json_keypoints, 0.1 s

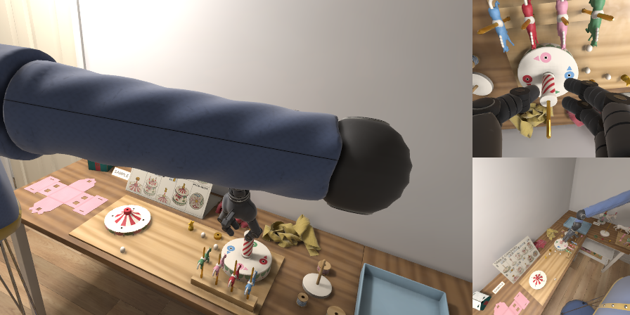R 699 -331 960, 30 8 -95, -12 99 5, 34, tips 0 -29 176, 15 28 178, -15 27 178. Base. Camera 17 -803 1645, 71 54 -45, 65 -76 10
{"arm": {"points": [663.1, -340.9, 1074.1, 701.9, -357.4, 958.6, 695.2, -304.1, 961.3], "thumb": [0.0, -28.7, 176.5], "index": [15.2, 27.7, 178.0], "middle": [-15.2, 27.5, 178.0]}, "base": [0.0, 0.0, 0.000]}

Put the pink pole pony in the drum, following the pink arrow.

{"arm": {"points": [608.3, -359.0, 1084.8, 648.5, -357.9, 968.9, 637.6, -308.1, 977.0], "thumb": [0.0, -27.5, 176.5], "index": [15.2, 26.1, 178.0], "middle": [-15.2, 25.8, 178.0]}, "base": [0.1, 0.1, 0.001]}
